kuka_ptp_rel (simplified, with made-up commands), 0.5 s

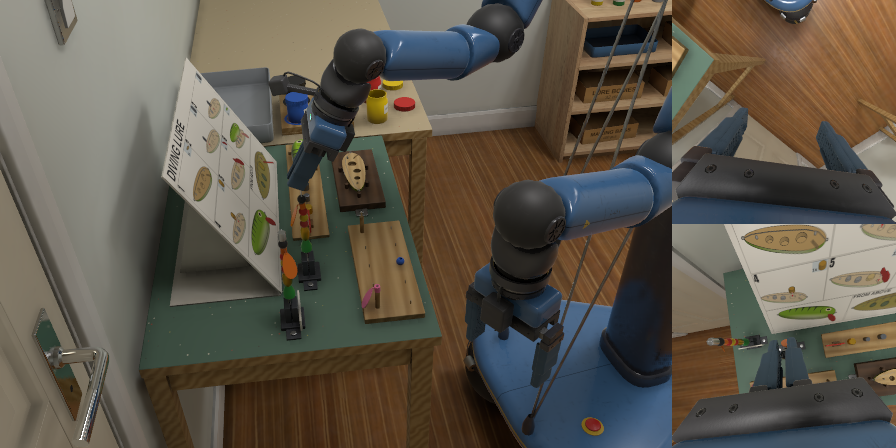R joints -26 32 76 -16 -85 -146, 667 6 208, 47 -8 -88, -17 -99 0, 11. L joints 22 13 97 0 -110 3, 478 376 132, 0 0 -100, -42 91 0, 94. Torso joints 742. Camera 814 897 814, -18 -77 -62, -96 26 -5

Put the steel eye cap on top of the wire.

R: PTP_REL {A1 -0.03, A2 -0.46, A3 -1.32, A4 -0.05, A5 1.73, A6 0.52}
R: GRIP(26.2)
